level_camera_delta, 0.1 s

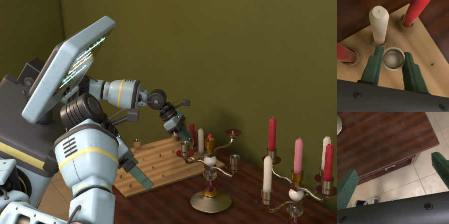R -93 574 1077, 54 82 20, 34 0 -94, 110. L 47 840 1814, 57 81 -13, -24 1 -97, 29. Base. Camera 928, -2 37 93, 100 4 0

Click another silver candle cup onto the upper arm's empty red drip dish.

R500500500 L494450482500500500490 B500500500
